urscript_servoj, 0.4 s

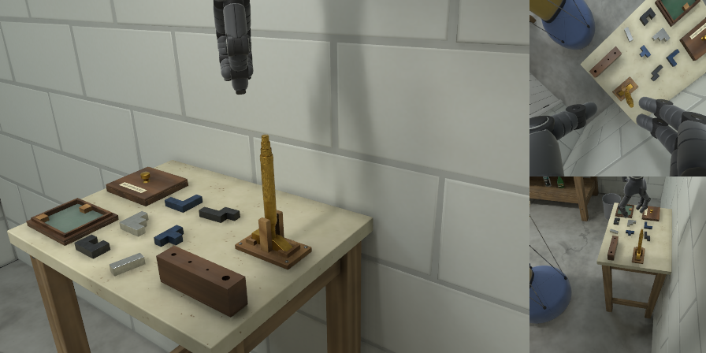R joints 123 19 -119 94 -70 30 123, 804 -50 336, 0 1 -100, 77 64 0, 64, tips 0 -44 170, 15 43 172, -15 42 172. Torso joints 681. Camera 188 -531 509, 74 54 -40, 56 -83 -7
servoj([2.1516, 0.3296, -2.0787, 1.6420, -1.2277, 0.5232, 2.1403])
rq_move(148)
set_thumb([0.000, -0.044, 0.170])
set_index([0.015, 0.043, 0.172])
set_middle([-0.015, 0.042, 0.172])
set_torso([0.681])

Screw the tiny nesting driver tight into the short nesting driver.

halt
